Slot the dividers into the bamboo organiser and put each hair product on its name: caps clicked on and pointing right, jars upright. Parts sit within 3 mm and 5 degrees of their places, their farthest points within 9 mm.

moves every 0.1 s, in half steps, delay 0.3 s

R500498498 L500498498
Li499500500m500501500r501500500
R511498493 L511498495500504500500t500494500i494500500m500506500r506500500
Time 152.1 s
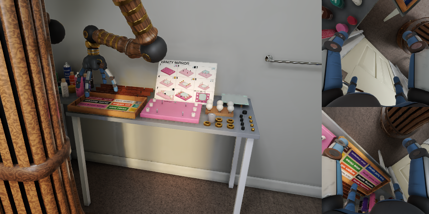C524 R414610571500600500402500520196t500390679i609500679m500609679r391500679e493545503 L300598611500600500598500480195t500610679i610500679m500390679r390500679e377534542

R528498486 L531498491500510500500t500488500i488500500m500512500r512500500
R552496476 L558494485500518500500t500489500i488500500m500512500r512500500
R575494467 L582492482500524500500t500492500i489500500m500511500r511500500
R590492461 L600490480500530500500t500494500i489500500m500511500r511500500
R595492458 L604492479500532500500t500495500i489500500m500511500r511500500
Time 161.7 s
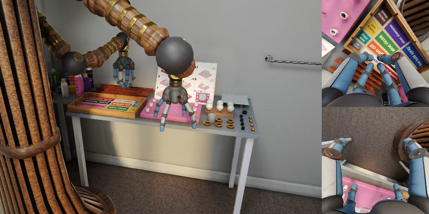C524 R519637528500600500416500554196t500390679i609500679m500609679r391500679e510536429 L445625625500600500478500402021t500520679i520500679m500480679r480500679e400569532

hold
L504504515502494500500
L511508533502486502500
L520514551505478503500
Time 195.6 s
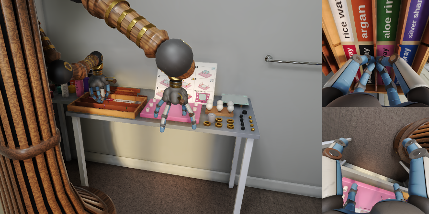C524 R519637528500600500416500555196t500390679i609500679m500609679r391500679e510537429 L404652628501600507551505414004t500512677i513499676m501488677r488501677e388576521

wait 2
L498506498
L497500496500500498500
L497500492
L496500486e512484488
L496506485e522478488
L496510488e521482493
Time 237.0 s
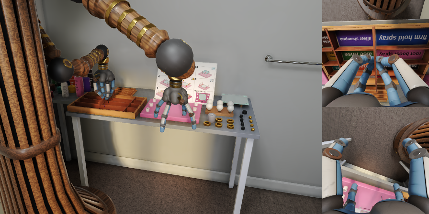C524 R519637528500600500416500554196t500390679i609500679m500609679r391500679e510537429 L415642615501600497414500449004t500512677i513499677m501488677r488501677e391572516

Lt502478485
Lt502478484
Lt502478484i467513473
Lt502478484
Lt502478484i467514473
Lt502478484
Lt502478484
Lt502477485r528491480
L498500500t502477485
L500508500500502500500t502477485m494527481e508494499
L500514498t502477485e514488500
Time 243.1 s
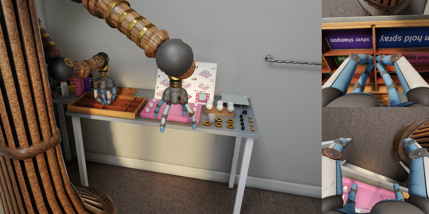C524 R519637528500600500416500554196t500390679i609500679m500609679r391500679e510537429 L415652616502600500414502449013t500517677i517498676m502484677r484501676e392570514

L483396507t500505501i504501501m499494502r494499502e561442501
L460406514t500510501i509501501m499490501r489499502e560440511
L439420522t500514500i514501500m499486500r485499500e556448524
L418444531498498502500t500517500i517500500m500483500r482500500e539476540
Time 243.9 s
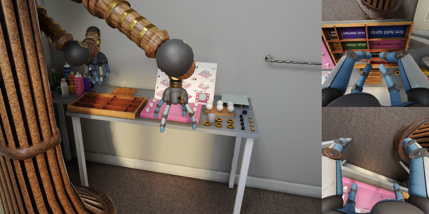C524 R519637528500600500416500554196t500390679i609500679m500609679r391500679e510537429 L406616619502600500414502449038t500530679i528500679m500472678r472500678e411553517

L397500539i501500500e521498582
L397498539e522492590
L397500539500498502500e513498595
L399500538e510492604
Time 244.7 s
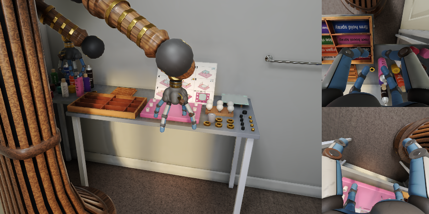C524 R519637528500600500416500555196t500390679i609500679m500609679r391500679e510537429 L359614638501600499415501448059t500539679i539500679m500460679r461500679e419552556

L397502539502498502500e447536585
L398508536e442532580
L402518536e441524576
L412540532e461500575
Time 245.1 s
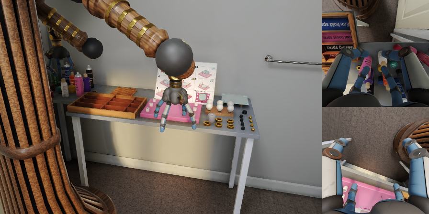C524 R519637528500600500416500554196t500390679i609500679m500609679r391500679e510537429 L339614645501600499415501448059t500539679i539500679m500460679r461500679e410560578

L425564528e469498558
L452582520e473512520
L475588508502498502500e481520493
L490572502e491516483
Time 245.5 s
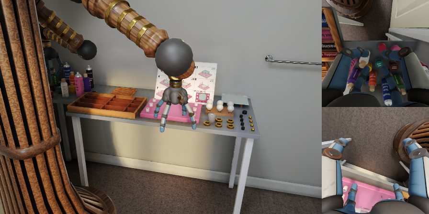C524 R519637528500600500416500554196t500390679i609500679m500609679r391500679e510537428 L315618654501600499415500447059t500539679i539500679m500460679r461500679e398564596

L498550500e498510484
L502524500
L500508500
hold
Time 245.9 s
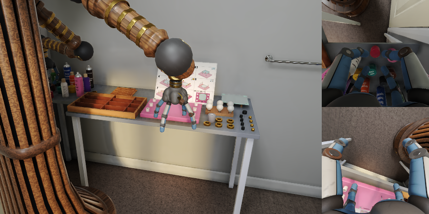C524 R519637528500600500416500554196t500390679i609500679m500609679r391500679e510537428 L308634657501600499415500447059t500539679i539500679m500460679r461500679e392567599

L498500498
hold
hold
hold
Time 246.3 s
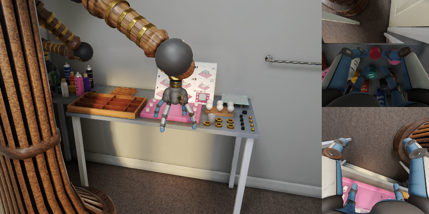C524 R519637528500600500416500554196t500390679i609500679m500609679r391500679e510537429 L308639657500600500416500446059t500539679i539500679m500460679r461500679e392568597

hold
hold
L498502500
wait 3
L498516498
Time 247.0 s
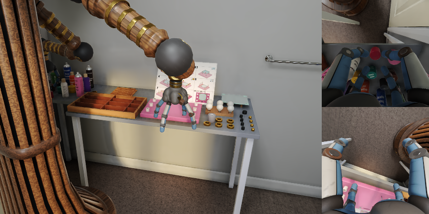C524 R519637528500600500416500554196t500390679i609500679m500609679r391500679e510537429 L308639657500600500416500447059t500539679i539500679m500460679r461500679e392568597

L500534498
L498542498
L498542498
L498538498e497504496
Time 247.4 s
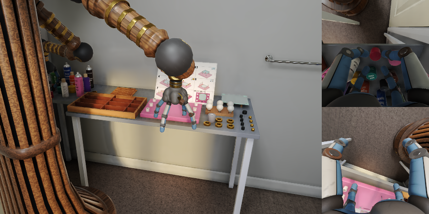C524 R519637528500600500416500554196t500390679i609500679m500609679r391500679e510537429 L308641657500600500416500446059t500539679i539500679m500460679r461500679e392568597

L498532500t500498500i497500500m500502500r502500500e500502498
L498518500t500495500i495500500m500504500r504500500
L498506498i495500500m500504500
Lt500495500i495500500m500504500r504500500
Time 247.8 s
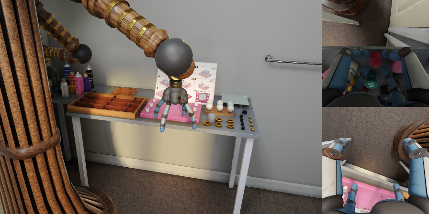C524 R519637528500600500416500554196t500390679i609500679m500609679r391500679e510537429 L308650657500600500415500447059t500539679i539500679m500461679r461500679e391570595

Lt500495500i495500500m500504500r504500500
Lt500495500i495500500m500504500r504500500
Lt500495500i495500500m500504500r504500500
Lt500495500i495500500m500505500r504500500
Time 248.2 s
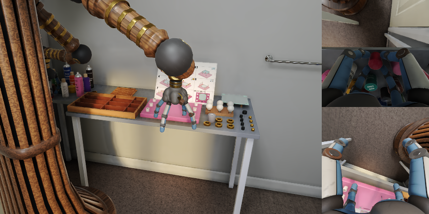C524 R519637528500600500416500554196t500390679i609500679m500609679r391500679e510537429 L309652657500600500416500446050t500534679i534500679m500464679r465500679e390571595

Lt500495500i495500500m500505500r505500500
Lt500501500i499500500m500499500r505500500
Lt500496498i493500497m500507497r505500498
Lt500488494i483500491m500517492r515500492
Lt500485493i479500489m500521490r519500490
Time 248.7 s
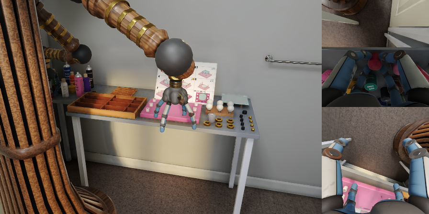C524 R519637528500600500416500554196t500390679i609500679m500609679r391500679e510537429 L308652657500600500416500447039t500527680i528500680m500469680r470500679e390571595

L498496498
L498478498
L498456500500498500500
L498430500500494500500e515478516
L498408500500492500500t500486493i479500489m500521490r519500490e518472525
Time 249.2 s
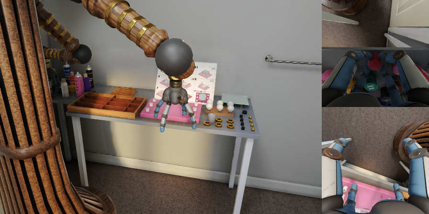C524 R519637528500600500416500554196t500390679i609500679m500609679r391500679e510537429 L308651657500600500416500447036t500526679i527500679m500470679r472500678e391571595

L496396501498492500500t500485492i478500488m500522489r521500489e517470528
L494392501498490500500t500483491i475500486m500525487r523500487e511470533
L488392504500488500500t500482490i473500485m500527485r526500485e517450554
L479398509500488498500e517428580
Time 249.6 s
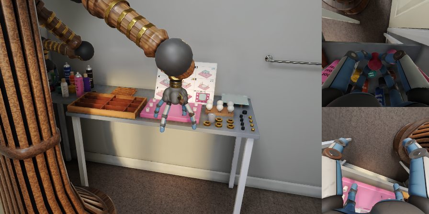C524 R519637528500600500416500554196t500390679i609500679m500609679r391500679e510537429 L309634657500600501418500443036t500526679i527500679m500470679r472500678e394567598

L457414525498488498500e498414604
L433436537498488500500e468432604
L414462548498490500500e439466591
L405484551500490500500e423486577
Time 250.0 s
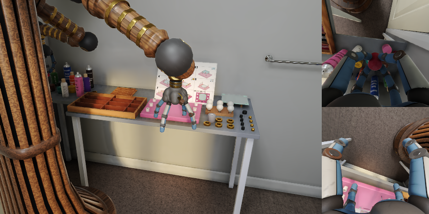C524 R519637528500600500416500554196t500390679i609500679m500609679r391500679e510537428 L307613658500600501422501437036t500526678i527500678m500470678r472500678e397556610

L405494551500490500500e421488567
L414498546500492502500e426486558
L439506534502492502500
L463514520
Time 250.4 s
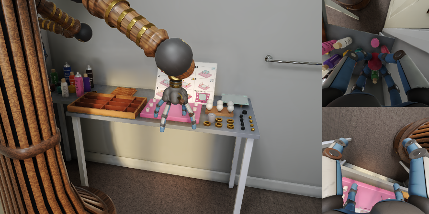C524 R519637528500600500416500554196t500390679i609500679m500609679r391500679e510537428 L290604668500600499428500431036t500526678i527500678m500470678r472500678e385546631

L483512509502498502500
hold
hold
hold
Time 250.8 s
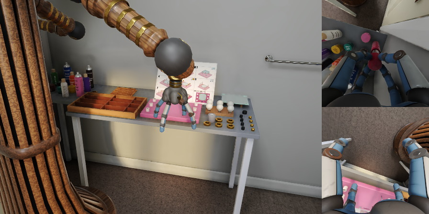C524 R519637528500600500416500555196t500390679i609500679m500609679r391500679e509537428 L276605676501600499432500427036t500526678i527500678m500470678r472500678e372544640

hold
hold
hold
L496516499
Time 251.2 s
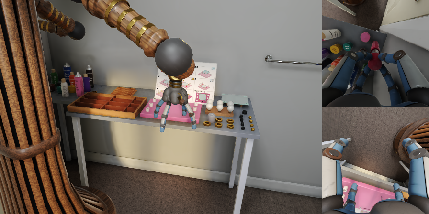C524 R519637528500600500416500554196t500390679i609500679m500609679r391500679e510537428 L275606676500600500432500427036t500526678i527500678m500470678r472500678e372545640

L496532499
L496536499
L496534501
L496526499
L496520499e498500500
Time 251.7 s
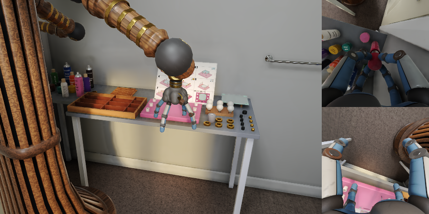C524 R519637528500600500416500554196t500390679i609500679m500609679r391500679e510537428 L275609676499600500432499427036t500525678i527500678m500470678r472500678e372546639

L498520500
L498522500
L498524498
L496532499
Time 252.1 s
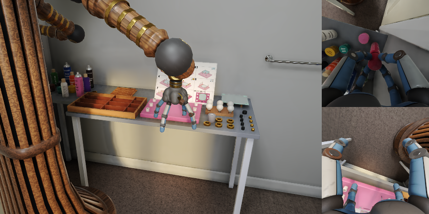C524 R519637528500600500416500555196t500390679i609500679m500609679r391500679e509537428 L275614676499600500432499427036t500525678i527500678m500470678r472500678e371549637

L496532499
hold
hold
L496514499
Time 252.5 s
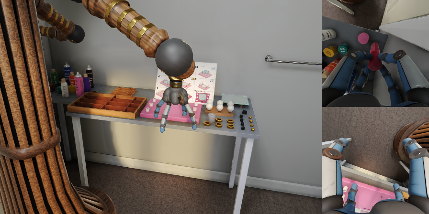C524 R519637528500600500416500554196t500390679i609500679m500609679r391500679e510537429 L275616676499600501432500427035t500525678i526500678m500471678r472500678e371549637

L496496499
L496478499e506486509
L498454498500500502500e511480508
L507424491503502508500e530480497
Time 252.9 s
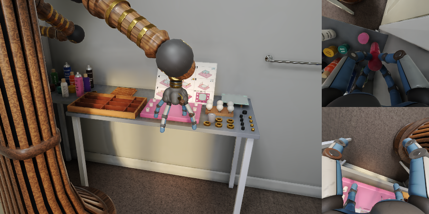C524 R519638528500600500416500554196t500390679i609500679m500609679r391500679e510537429 L275616676499600501432500427035t500525678i526500678m500470677r472500678e371549637

L519410477504504514500e550486480
L542422457503504520500e575502450
L562444442503504522500e595510422
L573472434503506520500e612486416
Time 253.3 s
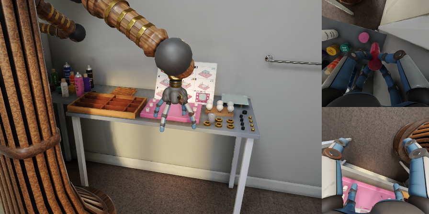C524 R519637528500600500416500554196t500390679i609500679m500609679r391500679e510537428 L276608676496600501431498427036t500525678i526500678m500470678r472500678e374547637

L574496432501506516500e621450420
L572510432500504514500e614446413
L570514432500502514500e594474392
L567514435500502512500i473500484r525500486e578498376
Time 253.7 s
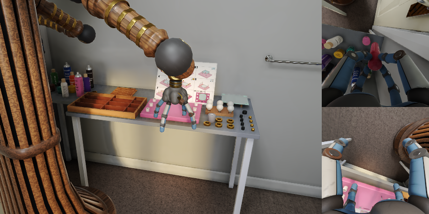C524 R519637528500600500416500554196t500390679i609500679m500609679r391500679e510537428 L287595664481598505429490430036t500525678i526500678m500470678r472500678e394546623

L563512435500504512500e566502368
L563512439500504514500e557496361
L568514443500502514500e548486357
L571514446500502514500e541478352
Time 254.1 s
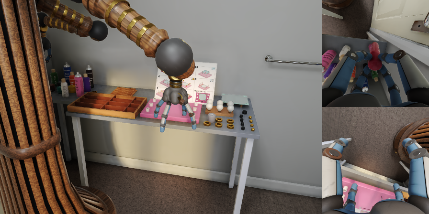C524 R519637528500600500416500554196t500390679i609500679m500609679r391500679e510537428 L301597652472596507429485431036t500526678i526500678m500470678r472500678e416540600

L575514452500504514500e533470351
L582516457500504514500e523462353
L591516463501504516500e514454358
L597518473499504518500
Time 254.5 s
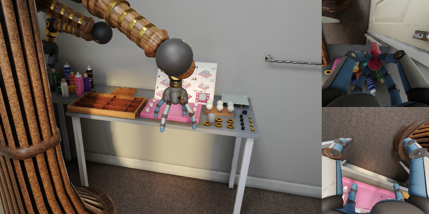C524 R519637528500600500416500554196t500390679i609500679m500609679r391500679e510537429 L318601637461592509429477433036t500526678i526500678m500470678r472500678e427538567

L602518482499504518500
L604518494501504518500
L604518506501504518500
L601518514501502516500
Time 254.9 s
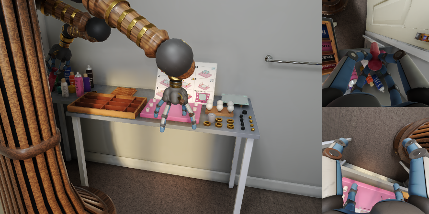C524 R519637528500600500416500554196t500390679i609500679m500609679r391500679e510537429 L338604629450586511431469435036t500526678i526500678m500470678r472500678e430530536

L601516523501502516500
L600516529501504516500
L598516533502504516500
L596516533502504514500
